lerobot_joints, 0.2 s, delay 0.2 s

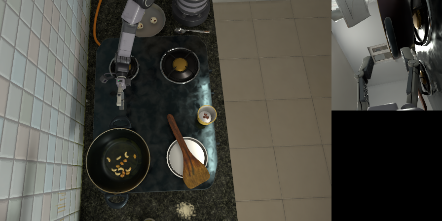R joints -4 71 80 138 68 -71, 655 172 196, 73 68 0, 0 0 -100, 44. Camera 734 486 1083, -20 -18 -96, -68 74 0
{"j1.pos": -4.1, "j2.pos": 71.1, "j3.pos": 80.3, "j4.pos": 137.6, "j5.pos": 68.1, "j6.pos": -71.4, "grip.pos": 48}

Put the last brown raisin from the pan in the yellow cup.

{"j1.pos": -1.0, "j2.pos": 63.0, "j3.pos": 91.3, "j4.pos": 134.8, "j5.pos": 71.3, "j6.pos": -72.3, "grip.pos": 100}
